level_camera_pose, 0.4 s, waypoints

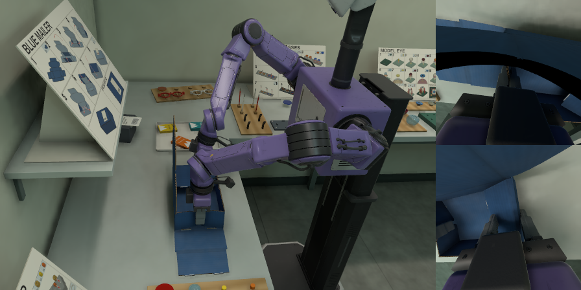R -26 773 1007, -27 95 -14, -11 11 99, 50. L 4 806 808, 1 100 0, -10 0 99, 7. Base. Camera 1661, 4 54 84, 100 -8 0
R494693502473595486489511599050 L501702452501600500490500599007 B500500500

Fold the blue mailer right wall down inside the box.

R491702505458591500489495599036 L501703452500600500490500599000
